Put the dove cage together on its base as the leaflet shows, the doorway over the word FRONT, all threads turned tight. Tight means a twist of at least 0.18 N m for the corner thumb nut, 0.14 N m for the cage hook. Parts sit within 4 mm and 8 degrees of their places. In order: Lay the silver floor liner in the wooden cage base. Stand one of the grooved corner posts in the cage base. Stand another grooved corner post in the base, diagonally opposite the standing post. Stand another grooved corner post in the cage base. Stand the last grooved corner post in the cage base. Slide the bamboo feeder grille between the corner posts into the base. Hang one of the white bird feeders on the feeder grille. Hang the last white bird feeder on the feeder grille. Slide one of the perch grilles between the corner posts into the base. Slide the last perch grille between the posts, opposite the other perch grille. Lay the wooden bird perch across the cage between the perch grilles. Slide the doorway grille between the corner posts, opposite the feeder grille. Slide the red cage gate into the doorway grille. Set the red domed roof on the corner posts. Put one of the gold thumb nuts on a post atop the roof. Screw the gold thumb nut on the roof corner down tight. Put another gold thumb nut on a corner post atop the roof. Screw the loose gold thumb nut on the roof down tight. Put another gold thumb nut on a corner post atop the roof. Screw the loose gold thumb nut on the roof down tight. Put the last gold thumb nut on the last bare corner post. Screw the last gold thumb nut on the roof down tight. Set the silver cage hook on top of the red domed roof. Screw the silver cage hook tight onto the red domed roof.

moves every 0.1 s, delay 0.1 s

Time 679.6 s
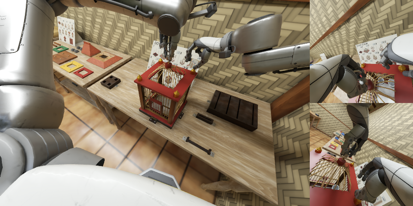C550 R543564359482594529450466580033t514526634i526575635m507575635r489544571e626500265 L516555357500600500517500401017t515469634i526435636m506436636r489453560e430501335

L499499499t500483495
Lt500483495
Lt500483495
L500501499t500483495
L500504500t500483495
L500505500t500483495
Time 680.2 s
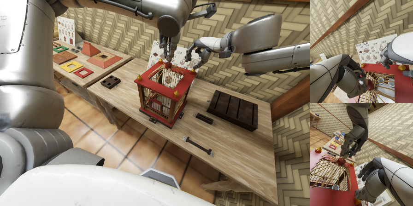C550 R543564359482594529450466580033t514526634i526575635m507575635r489544571e626500265 L516555358500600500517500401017t515469634i526435636m506436636r489453560e430501335

L499504499t500483495
L499504498t500483495
L500505498t500483495
L500505499t500483495
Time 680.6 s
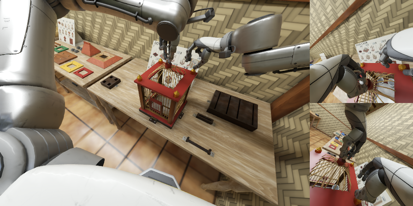C550 R543564359482594529450466580033t514526634i526575635m507575635r489544571e626500265 L516558358500600500517500401017t515469634i526435636m506436636r489453560e430503336

L499504499t500483495
L499502499t500483495
Lt500483495
L499499499t500482495
